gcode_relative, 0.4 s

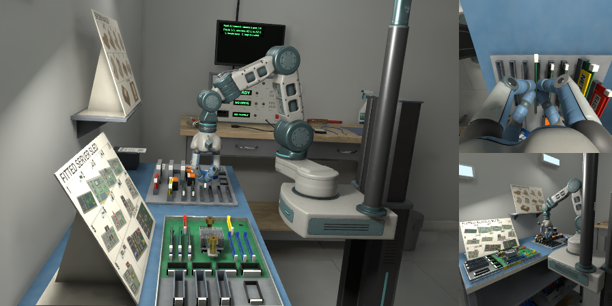R 425 -90 85, 0 0 -100, 70 -71 0, 8, tips 0 -12 157, 15 0 157, 0 15 156, -13 0 157. Base. Camera 513 1277 486, -12 -97 -22, -99 11 7

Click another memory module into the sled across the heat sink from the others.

G91 G1 X-24.1 Y96.1 Z0.4 A0.0 B0.0 C0.0 S0.0
